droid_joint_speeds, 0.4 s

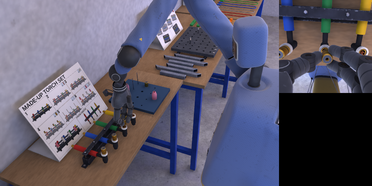R joints 137 6 -115 116 -53 33 -74, 566 124 99, 1 -3 -100, 8 -100 3, 7, tips 0 -16 176, 15 15 178, -15 13 178. Torso joints 506. Base. Camera -79 963 998, 45 -68 -58, -86 -52 -5

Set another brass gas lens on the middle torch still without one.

[-0.03, -0.02, 0.00, 0.00, 0.01, -0.03, 0.02, 1.00, 0.000, 0.000, 0.000, 0.000, 0.000, 0.000, 0.000, 0.000, 0.000, 0.000, 0.000, 0.000, 0.000]
